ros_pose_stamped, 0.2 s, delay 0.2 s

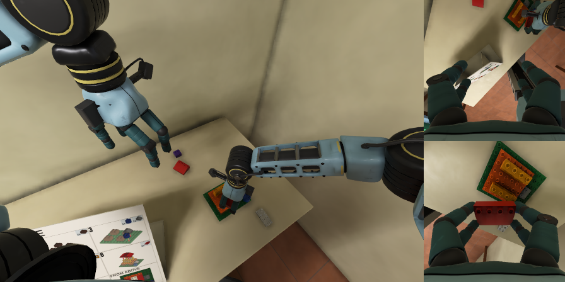R 384 8 125, 0 0 -100, 97 -24 0, 58, tips 19 -36 131, 19 38 131, -19 38 131, -19 -37 131. L 302 211 454, 0 0 -100, -17 -99 0, 89, tips 19 53 131, 19 -52 131, -19 -52 131, -19 52 131. Base. Head 14 49. Camera 129 20 708, 64 16 -75, 24 -97 0
right_pose: {position: {x: 0.3843, y: 0.0081, z: 0.1255}, orientation: {x: 0.788, y: 0.616, z: -0.001, w: 0.002}}
right_gripper: {position: 0.0580}
right_thumb: {thumb_x: 0.0186, thumb_y: -0.0363, thumb_z: 0.1308}
right_index: {index_x: 0.0186, index_y: 0.0378, index_z: 0.1308}
right_middle: {middle_x: -0.0186, middle_y: 0.0377, middle_z: 0.1312}
right_ring: {ring_x: -0.0186, ring_y: -0.0365, ring_z: 0.1312}
left_pose: {position: {x: 0.3022, y: 0.2107, z: 0.4536}, orientation: {x: 0.997, y: -0.083, z: 0.002, w: 0.001}}
left_gripper: {position: 0.0890}
left_thumb: {thumb_x: 0.0186, thumb_y: 0.0528, thumb_z: 0.1311}
left_index: {index_x: 0.0186, index_y: -0.0524, index_z: 0.1312}
left_middle: {middle_x: -0.0186, middle_y: -0.0524, middle_z: 0.1312}
left_ring: {ring_x: -0.0186, ring_y: 0.0524, ring_z: 0.1312}
base: {forward: 0.0000, left: 0.0000, turn_left: 0.000}
head: {pan: 0.243, tilt: 0.847}

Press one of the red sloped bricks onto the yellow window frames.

right_pose: {position: {x: 0.4245, y: 0.0207, z: 0.1182}, orientation: {x: 0.563, y: 0.826, z: 0.001, w: 0.000}}
right_gripper: {position: 0.0430}
right_thumb: {thumb_x: 0.0186, thumb_y: -0.0233, thumb_z: 0.1291}
right_index: {index_x: 0.0186, index_y: 0.0168, index_z: 0.1270}
right_middle: {middle_x: -0.0186, middle_y: 0.0169, middle_z: 0.1275}
right_ring: {ring_x: -0.0186, ring_y: -0.0159, ring_z: 0.1274}
left_pose: {position: {x: 0.3020, y: 0.2105, z: 0.4537}, orientation: {x: 0.997, y: -0.083, z: 0.002, w: 0.001}}
left_thumb: {thumb_x: 0.0186, thumb_y: 0.0525, thumb_z: 0.1311}
left_index: {index_x: 0.0186, index_y: -0.0529, index_z: 0.1313}
left_middle: {middle_x: -0.0186, middle_y: -0.0529, middle_z: 0.1313}
left_ring: {ring_x: -0.0186, ring_y: 0.0529, ring_z: 0.1313}
base: {forward: 0.0000, left: 0.0001, turn_left: 0.000}
